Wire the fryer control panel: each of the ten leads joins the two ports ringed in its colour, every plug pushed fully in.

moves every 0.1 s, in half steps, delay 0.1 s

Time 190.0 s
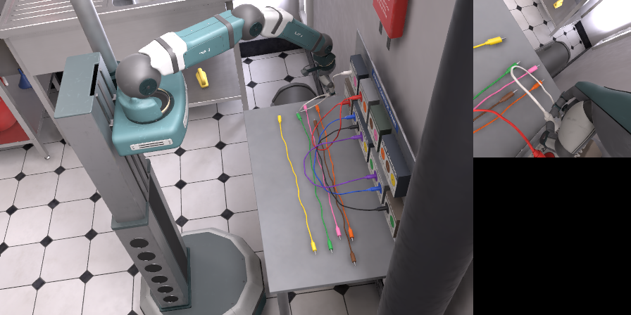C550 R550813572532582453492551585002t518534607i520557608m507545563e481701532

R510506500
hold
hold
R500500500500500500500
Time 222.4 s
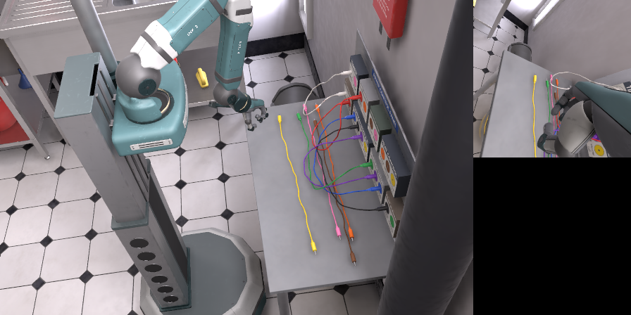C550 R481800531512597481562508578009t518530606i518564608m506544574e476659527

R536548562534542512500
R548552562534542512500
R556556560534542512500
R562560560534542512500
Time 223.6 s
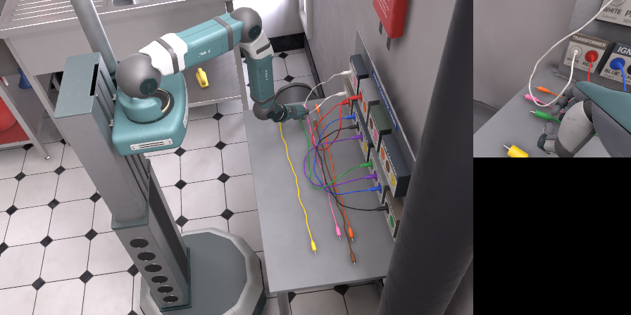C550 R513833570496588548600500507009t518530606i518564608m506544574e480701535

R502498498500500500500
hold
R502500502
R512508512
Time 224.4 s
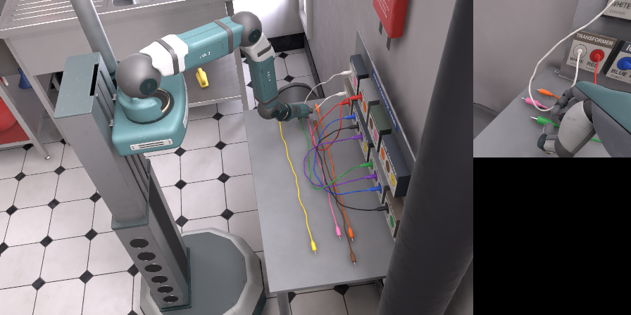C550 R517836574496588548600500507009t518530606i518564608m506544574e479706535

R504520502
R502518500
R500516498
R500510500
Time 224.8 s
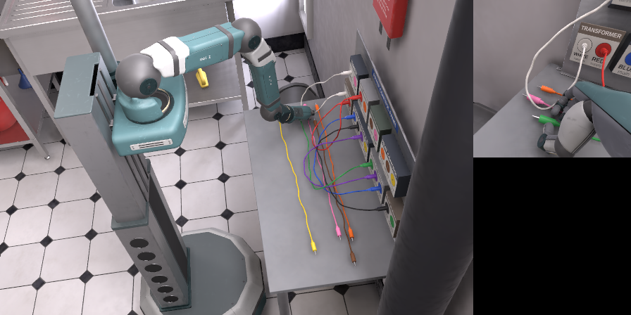C550 R518840574496588548600500507009t518530606i518564608m506544574e479709534

R500504500
hold
Rt499505500i500495500
hold
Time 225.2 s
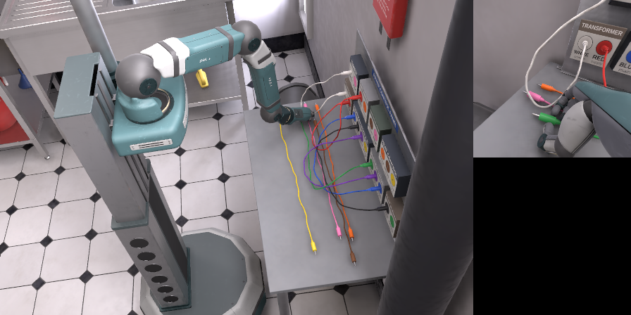C550 R518841574497588548600500507009t518530606i518564608m506544574e479710534

hold
Ri501495500
hold
Rt500499500i500498499
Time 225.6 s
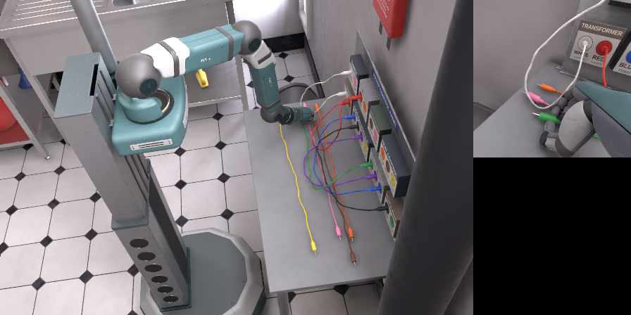C550 R518841574497588548600500507002t517534606i518559608m506544574e479710534

Rt501503498i501495497m500500498
Rt501507497i501493496m500500497
Ri501492497m500500497
Rt501507497i501493497m500500497
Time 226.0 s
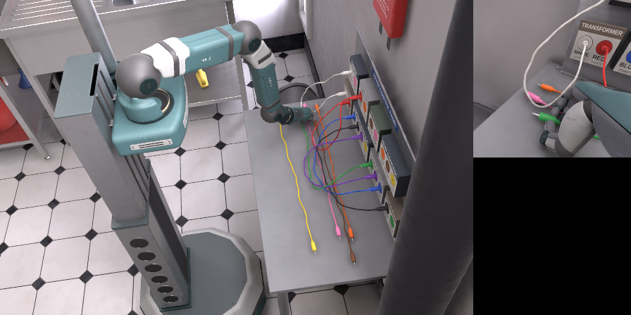C550 R518841574497588548600500507001t518534606i519558607m506544572e479710534

Ri501493497m500500497
Rm500500497
Rt500507497m500500497
R498498498
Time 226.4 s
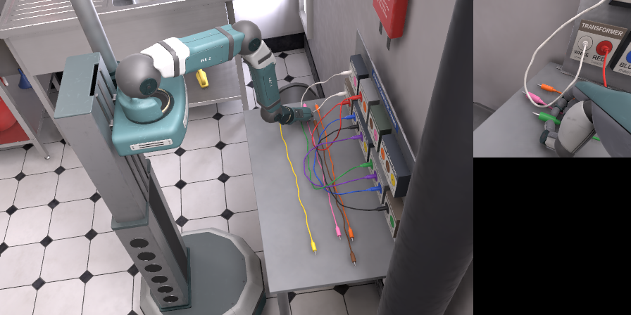C550 R518841574497588548600500507001t518535606i518557607m507544568e479710534

R494472492i501492496m500500497
R486444488
R466428484500498500500i501493497m500500497
R442424480500496500500t501508496i502492496m500501498
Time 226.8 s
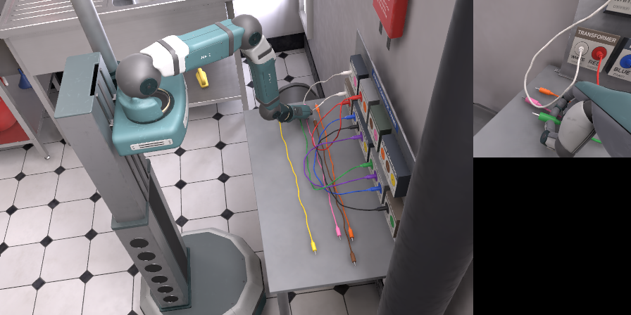C550 R517835573497588548600500507001t518535606i518557607m507544565e479704535

R430426470500498502500
R432432454500502506500
R460446424500514510500
R493460398502528512500
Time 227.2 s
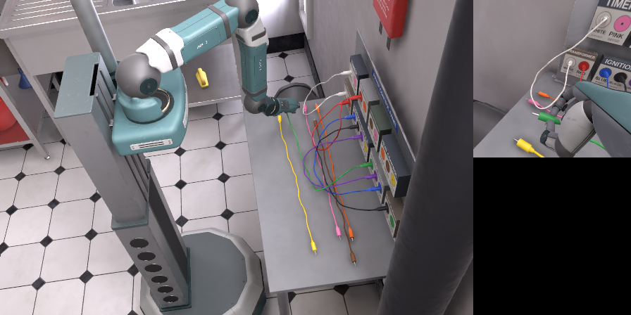C550 R503818563495588548600502506001t518535606i520557608m507545563e480683534

R519472388502536514500
R533480386502540516500
R541484384502542516500
R545486382502544514500
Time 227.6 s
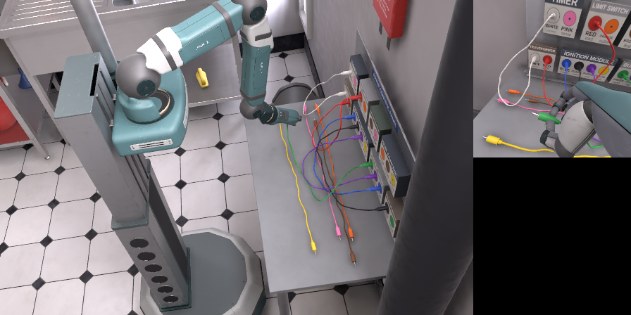C550 R507812540499586550597513479001t518535606i520557608m507545563e487676518

R549488382504544512500
R553490384504544512500
R553492384504542514500
R555492384504542512500
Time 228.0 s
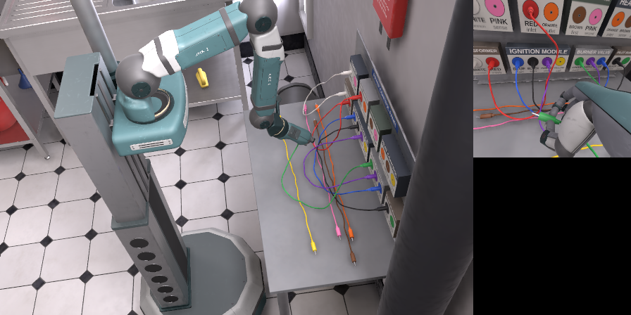C550 R518809515508585552583523450001t518535606i520557608m507545563e492671498

R555492382506540512500
R555494382506540512500
R555492384506538510500
R555492386506536510500
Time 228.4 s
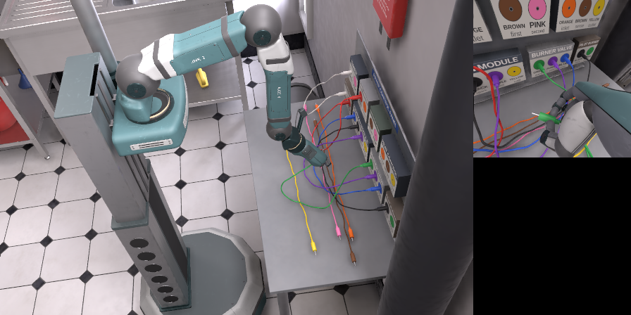C550 R530808491516583553562533429001t518535606i520557608m507545563e492668481

R555494384506536510500
R553494384506534510500
R553492386508534510500
R553492386508532508500
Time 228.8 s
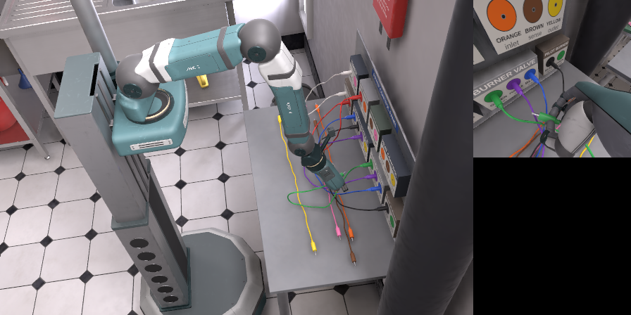C550 R543806467524582552538541417001t518535606i520557608m507545563e491669467

R551494388506530508500
R551498392508528508500
R551508404506524508500
R550522420506520506500
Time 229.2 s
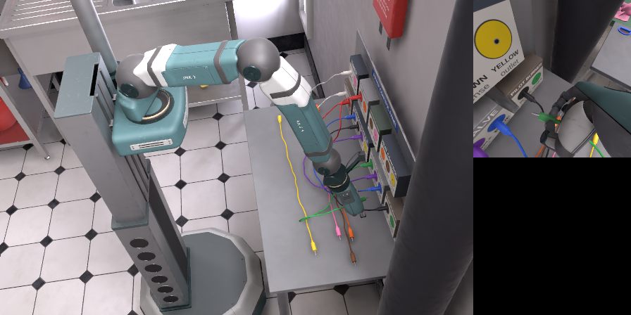C550 R553805447529581551518547414001t518535606i520557608m507545563e490673458

R540536448504512502500
R530542474500504500500
R516528490500502500500
R504510496t501507497i500493497
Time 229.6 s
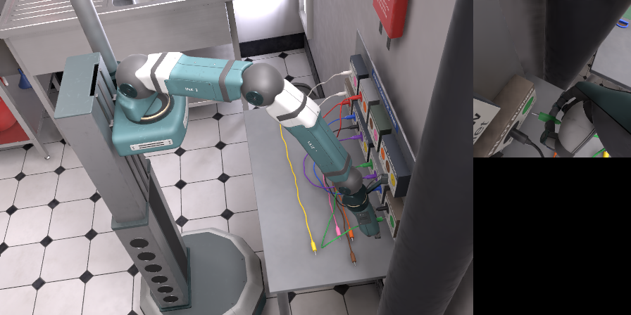C550 R563812435531581550509550414001t518535606i520557608m507545563e490686453

Rt501504498i500496498
Rt501503498
Rm500500501
hold
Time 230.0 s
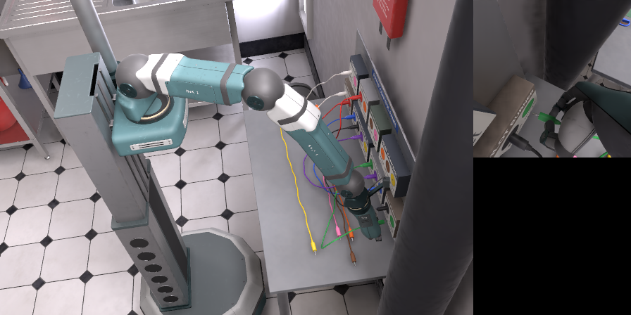C550 R563813435532580550508550414002t518534606i519557608m507545563e490688453

hold
R502500500500506496500
R506500502502512494500
R508502502504516492500
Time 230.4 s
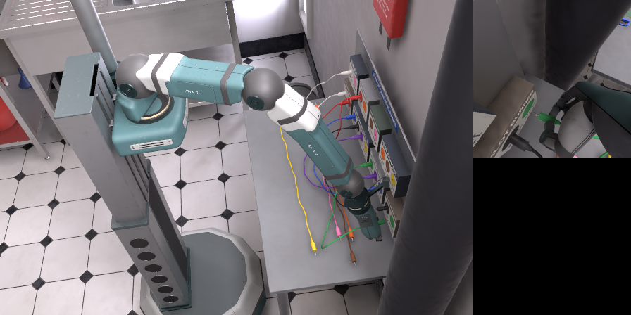C550 R564813435535580549506551414002t518534606i519557608m507545564e491688453

R506504502504518492500
R508502502504512494500
R510500502
R508498500
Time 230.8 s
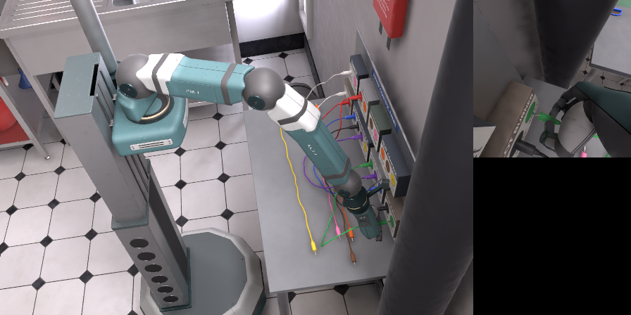C550 R565814435543577548500553415002t518534606i519557608m507545564e491688454

R506500500
R506500500500502498500
R506500502500502496500i500496498
Rt500505498i500495498
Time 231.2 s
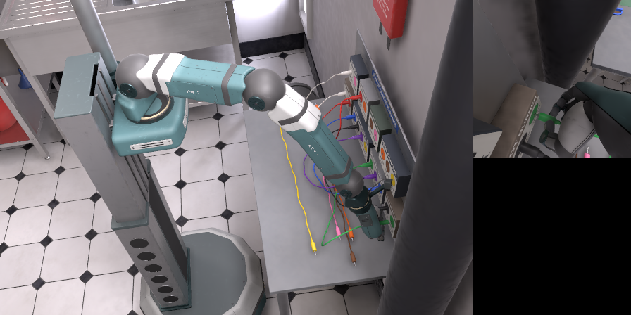C550 R567814435544576547500553415002t518534606i519557608m507545564e491689454

R504500500t501506498m500500499
Rt501507497i501494497
Ri501493496
Rt501508497i501492496
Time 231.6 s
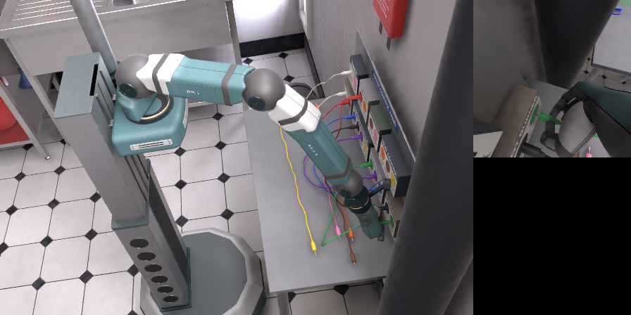C550 R567814435545576547500553415001t518535606i518557608m507545563e491689454

Rt502509496i502491495
R506498502t503517490i504484490m500500501
R512498502t504525483i505477483
R516498502t504527481i506476481
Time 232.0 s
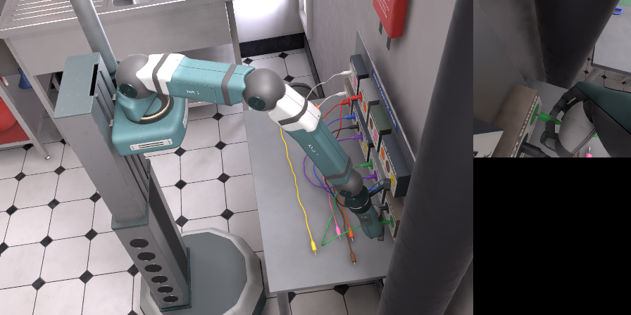C550 R567814435545576547500553415001t518535606i518557608m507545563e491690455

R514498504
R516496504i506475480m500500499
R520496502
R522496502
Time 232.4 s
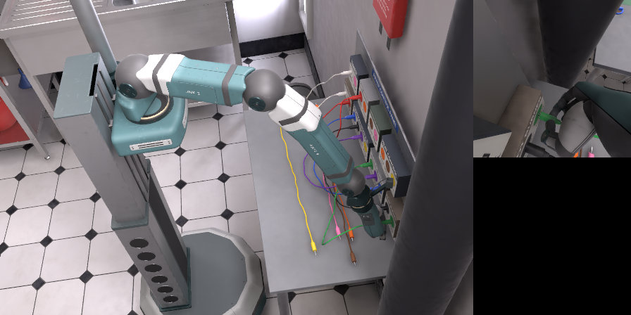C550 R569814436545576548500553415000t517536606i518557608m507545564e491690455

R520496504500500500500
R520496504
hold
R518496502
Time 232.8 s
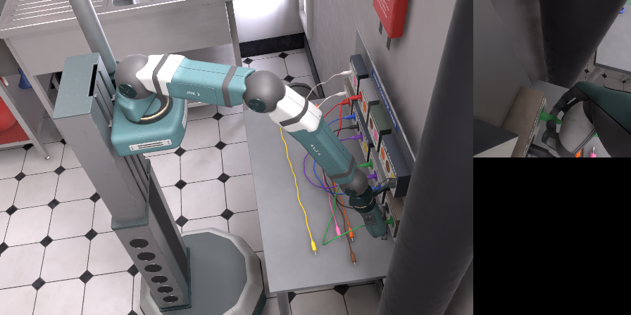C550 R570814436545576548499554416000t516537606i518558608m507545563e491692455

hold
R518496504t505522485i506477483
R514496502t502510495i502489494
R510498500t500499500i500499500
R504498500t501497500i500502500
R498500502t501495500i500504500
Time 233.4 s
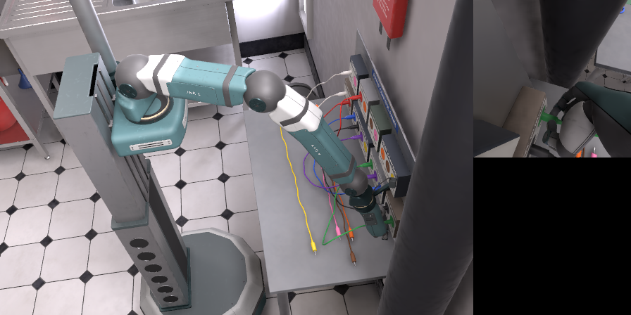C550 R571813436545575548500553416001t515536605i518559609m507545563e492691455

Rt501492502i499505499m500499504
R496500500t501496501i499504499m500498507
R478486488500504500500m500498507
R456468474t501500500i500500499m500500506
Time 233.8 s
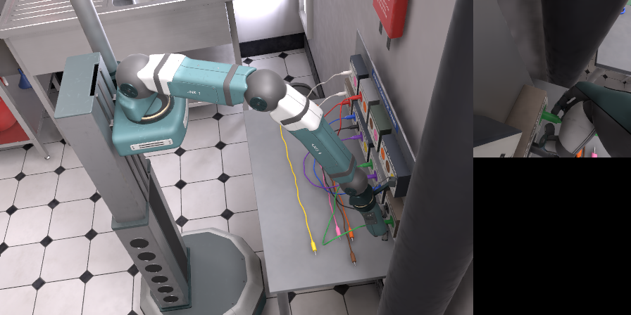C550 R570813436545576547500553415009t517530606i517565608m507543568e491689455

R448464472492490500500i500499500m500501504
R452468476484472500500m500501503
R464478486478460500500
R474488492474454500500
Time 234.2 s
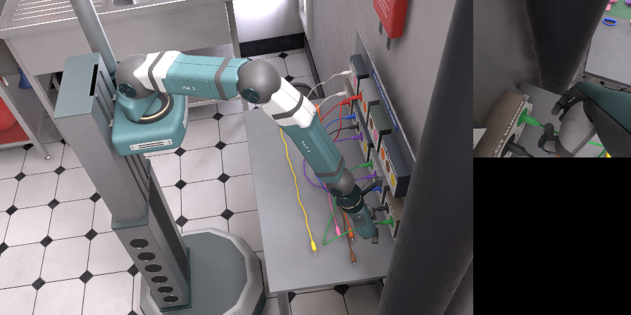C550 R559806430540579546510546412009t517530606i518564608m507543573e488678451

R478496494472450502500
R478498496472450502500
R476502498472452502500
R476504498470452502500
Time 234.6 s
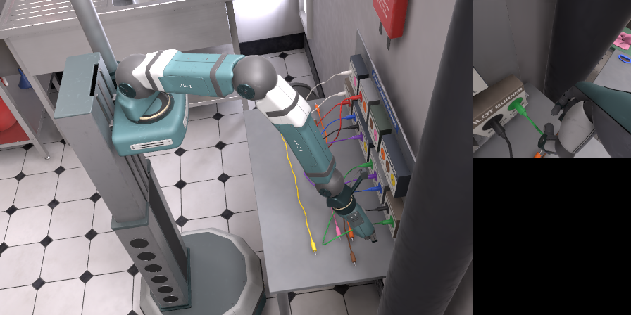C550 R553806429523589540543527414009t517530606i518564608m507543574e487675449

R474506498470454502500
R470510500470454504500
R468514502468454504500
R468518504468454504500
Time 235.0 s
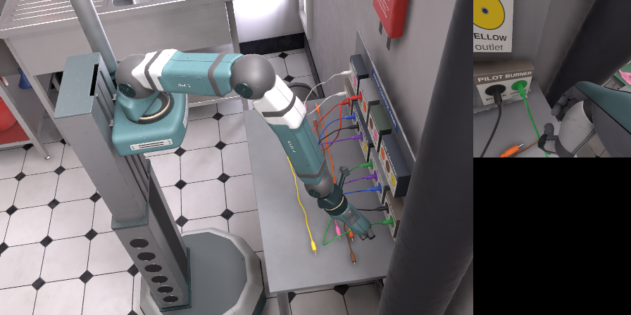C550 R547807428511596526567512427009t517530606i518564608m507543574e486674449

R464522506466456504500
R462526506466456504500
R460530508466456506500
R458534510466456506500
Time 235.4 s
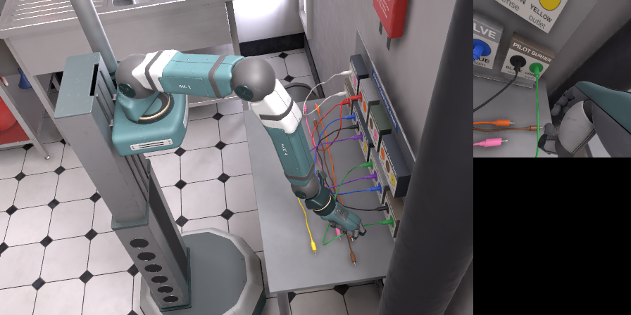C550 R539812428503600503588499453009t517530606i518564608m507543574e486676448

R454538512464458506500
R450544514464458506500
R446550516464458506500
R444556516462460506500
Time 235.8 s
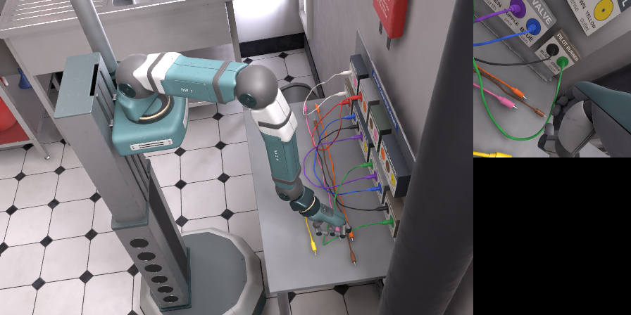C550 R528822430502596473599495489009t517530606i518564608m507543574e488685448

R450552516468466506500
R458544514474472506500
R474528508484484504500
R490510502494494500500
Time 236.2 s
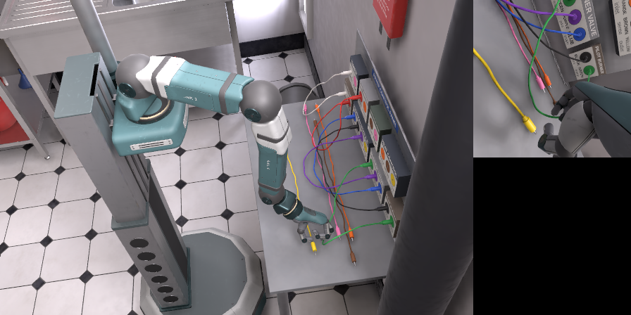C550 R518832432506588453599500513009t517530606i518564608m507543574e489696449

R500500500
hold
R502500500
R500514500
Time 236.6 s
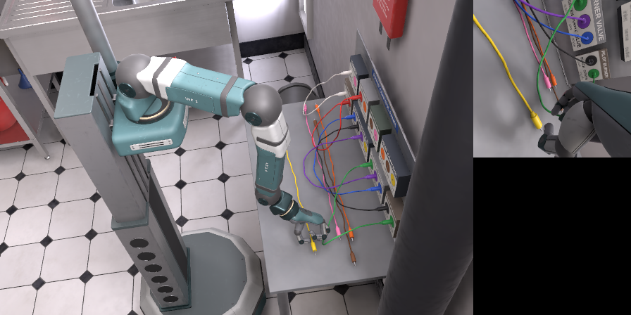C550 R517832432507587452599500514009t517530606i518564608m507543574e489696449

R500530500
R500532502502502502500
R500526502
R500522502500500500500
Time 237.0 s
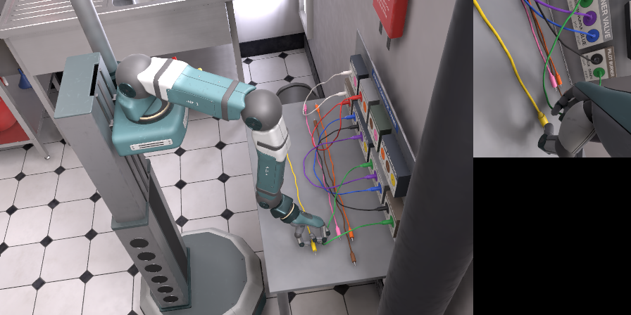C550 R518837432506588453599500514009t517530606i518564608m507543574e489701449

R500518500
R500512500
hold
hold
